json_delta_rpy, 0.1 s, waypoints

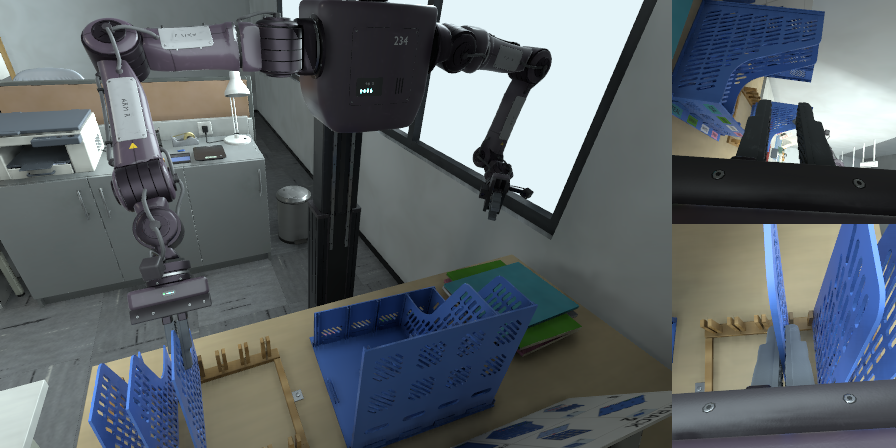R 478 -498 257, 64 0 -77, 0 -100 0, 2. L 282 309 267, 69 -71 -14, 10 -10 99, 20. Base. Camera 879 -429 728, -78 34 -53, 38 92 4

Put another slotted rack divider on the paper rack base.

{"right": {"position": {"x": -0.1, "y": -0.1, "z": 28.6}, "rotation": {"roll": 0.3, "pitch": 0.6, "yaw": -0.1}, "grip": 0.00}, "left": {"position": {"x": -0.3, "y": 0.0, "z": 0.0}, "rotation": {"roll": -0.3, "pitch": 0.3, "yaw": 0.2}}, "base": {"forward": 0.4, "left": 0.0, "turn_left": 0.0}}
